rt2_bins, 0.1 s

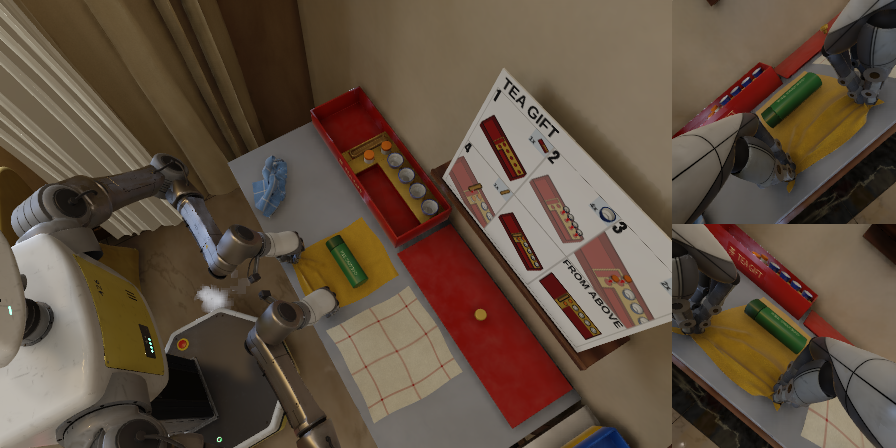R 470 -79 20, 0 0 -100, 99 12 0, 0, tips 18 46 136, 23 58 137, 6 55 137, -11 52 131. L 464 86 17, 0 0 -100, -99 10 0, 0, tips 17 -44 135, 24 -52 135, 6 -51 136, -11 -51 131. Base. Camera 448 -347 1169, 14 37 -92, 88 -48 -6

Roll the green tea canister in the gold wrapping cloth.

0 128 128 128 128 128 128 255 128 128 128 128 128 128 128 128 128 128 128 128 128 128 129 128 128 128 255 128 128 128 128 128 128 128 128 128 128 128 128 128 128 128
